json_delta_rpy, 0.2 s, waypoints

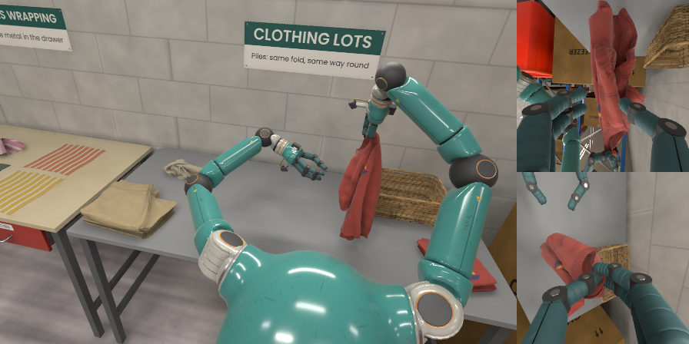R 558 -65 451, 51 4 -86, 86 5 52, 0, tips 0 -7 144, 12 -4 143, -12 5 147. L 538 60 289, -12 -94 -33, 99 -13 0, 43, tips 0 30 145, 12 -30 146, -12 -30 146. Base. Camera -399 9 828, 82 24 -52, 31 -95 4

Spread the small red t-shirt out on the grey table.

{"right": {"position": {"x": -11.1, "y": -1.0, "z": 4.1}, "rotation": {"roll": -0.1, "pitch": -1.4, "yaw": 0.0}, "thumb": {"thumb_x": 0.0, "thumb_y": 23.4, "thumb_z": -14.0}, "index": {"index_x": 0.0, "index_y": -12.6, "index_z": -7.3}, "middle": {"middle_x": 0.0, "middle_y": -22.2, "middle_z": -12.0}}, "left": {"position": {"x": -0.7, "y": -9.0, "z": 9.0}, "rotation": {"roll": 0.3, "pitch": 0.4, "yaw": -6.0}, "grip": 0.38, "thumb": {"thumb_x": 0.0, "thumb_y": 3.0, "thumb_z": 1.5}, "index": {"index_x": 0.0, "index_y": -1.4, "index_z": -0.4}, "middle": {"middle_x": 0.0, "middle_y": -1.4, "middle_z": 0.5}}, "base": {"forward": -0.1, "left": 0.2, "turn_left": 0.0}}
